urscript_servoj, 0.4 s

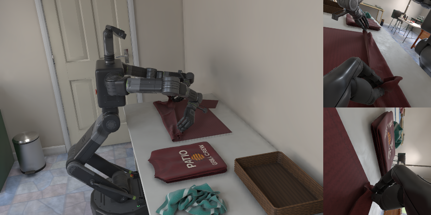R joints 97 31 -124 82 -81 113 -57, 386 -302 852, -68 0 -73, 0 -100 0, 0, tips 14 41 124, 19 53 126, 5 46 123, -12 47 122, -27 49 110. L joints 69 25 -67 48 123 -109 -43, 433 155 885, -80 -1 -60, -1 100 0, 2, tips 15 -35 125, 21 -52 126, 3 -52 126, -13 -48 122, -28 -49 110. Torso joints 273. Base. Camera 22 -1891 1667, 15 91 -38, 98 -18 -7
servoj([1.6967, 0.5392, -2.1675, 1.4350, -1.4205, 1.9714, -1.0029]) # right
rq_move(255) # right
set_thumb([0.014, 0.041, 0.124]) # right
set_index([0.019, 0.053, 0.126]) # right
set_middle([0.005, 0.046, 0.123]) # right
set_ring([-0.012, 0.047, 0.122]) # right
set_little([-0.027, 0.049, 0.110]) # right
servoj([1.2021, 0.4402, -1.1753, 0.8419, 2.1397, -1.9088, -0.7583]) # left
rq_move(251) # left
set_thumb([0.015, -0.035, 0.125]) # left
set_index([0.021, -0.052, 0.126]) # left
set_middle([0.003, -0.052, 0.126]) # left
set_ring([-0.013, -0.048, 0.122]) # left
set_little([-0.028, -0.049, 0.110]) # left
set_torso([0.273])
set_base([0.000, 0.000, 0.0000])

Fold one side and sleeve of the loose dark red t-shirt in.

servoj([1.6641, 0.5071, -2.1723, 1.3621, -1.4239, 1.9764, -1.0508]) # right
set_thumb([0.019, 0.070, 0.109]) # right
set_index([0.020, 0.033, 0.117]) # right
set_middle([0.005, 0.042, 0.120]) # right
set_ring([-0.012, 0.048, 0.122]) # right
servoj([1.2157, 0.3387, -1.1970, 0.6197, 2.1019, -1.9737, -0.8620]) # left
rq_move(255) # left
set_thumb([0.019, -0.069, 0.109]) # left
set_index([0.019, -0.032, 0.117]) # left
set_middle([0.004, -0.043, 0.121]) # left
set_ring([-0.013, -0.047, 0.122]) # left
set_little([-0.027, -0.050, 0.110]) # left
set_base([0.000, 0.000, 0.0001])
